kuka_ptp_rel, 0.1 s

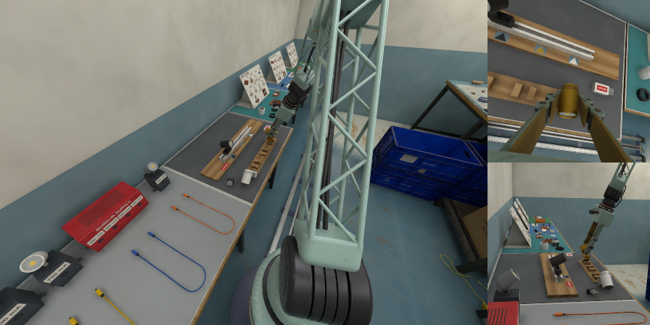R joints 42 40 106 44 26 -119, 726 -480 102, 38 6 -92, 59 -79 19, 44. Torso joints 66. Base. Head -32 45. Camera 49 166 716, 60 -38 -71, -53 -85 0

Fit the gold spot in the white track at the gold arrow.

PTP_REL {A1 -0.42, A2 -0.49, A3 -0.51, A4 -0.94, A5 1.86, A6 -1.75}
GRIP(34.9)
